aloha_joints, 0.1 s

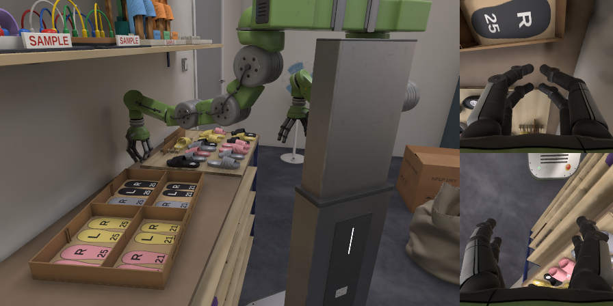R joints -8 -56 93 81 105 165 23, 353 -154 164, 0 0 -100, 0 100 0, 126, tips 18 -74 147, 18 74 147, -18 74 147, -18 -74 147. L joints 33 34 30 34 138 121 -20, 558 508 83, 0 0 -100, 58 81 0, 9, tips 18 12 147, 18 -12 147, -18 -12 147, -18 12 147. Torso joints 751. Base. Camera -711 631 575, 86 -37 -36, -39 -92 1
[0.570, 0.599, 0.517, 0.599, 2.412, 2.120, -0.346, 0.07, 0.018, 0.012, 0.147, 0.018, -0.012, 0.147, -0.018, -0.012, 0.147, -0.018, 0.012, 0.147, -0.143, -0.975, 1.629, 1.410, 1.832, 2.878, 0.403, 1.00, 0.018, -0.074, 0.147, 0.018, 0.074, 0.147, -0.018, 0.074, 0.147, -0.018, -0.074, 0.147, 0.751, 0.000, 0.000, 0.000]

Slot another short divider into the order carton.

[0.570, 0.602, 0.514, 0.597, 2.412, 2.118, -0.346, 0.07, 0.018, 0.012, 0.147, 0.018, -0.012, 0.147, -0.018, -0.012, 0.147, -0.018, 0.012, 0.147, -0.144, -0.974, 1.631, 1.407, 1.831, 2.879, 0.403, 1.00, 0.018, -0.074, 0.147, 0.018, 0.074, 0.147, -0.018, 0.074, 0.147, -0.018, -0.074, 0.147, 0.751, 0.037, -0.027, 0.001]
